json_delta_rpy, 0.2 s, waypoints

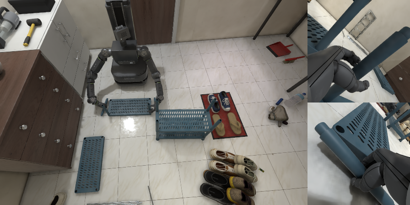R 506 -312 15, 0 0 -100, 12 99 0, 7, tips 12 27 103, 15 50 104, 5 45 104, -9 36 47, -18 36 42. L 612 236 134, 29 -96 0, -96 -29 0, 35, tips 12 -15 104, 20 -63 105, 6 -63 105, -8 -34 55, -18 -32 50. Base. Camera 1323 325 1559, -49 -2 -87, 2 100 -3

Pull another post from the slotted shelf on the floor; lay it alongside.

{"right": {"position": {"x": 0.1, "y": 0.0, "z": 3.2}, "grip": 0.47, "thumb": {"thumb_x": 1.0, "thumb_y": -14.9, "thumb_z": 1.1}, "index": {"index_x": 2.0, "index_y": 13.9, "index_z": 1.1}, "middle": {"middle_x": 0.0, "middle_y": 19.3, "middle_z": 1.2}, "ring": {"ring_x": 0.0, "ring_y": -1.0, "ring_z": 3.5}, "little": {"little_x": 1.0, "little_y": -2.1, "little_z": 5.1}}, "left": {"position": {"x": 0.1, "y": -0.2, "z": 0.4}, "rotation": {"roll": -0.1, "pitch": 0.0, "yaw": 0.0}, "grip": 0.35, "thumb": {"thumb_x": 0.0, "thumb_y": -2.3, "thumb_z": 0.0}, "index": {"index_x": 0.0, "index_y": 5.0, "index_z": 0.0}, "middle": {"middle_x": 0.0, "middle_y": 5.0, "middle_z": 0.0}, "ring": {"ring_x": -0.1, "ring_y": 0.1, "ring_z": 0.2}, "little": {"little_x": 0.6, "little_y": -0.1, "little_z": -0.8}}, "base": {"forward": -0.2, "left": -0.7, "turn_left": 0.0}}
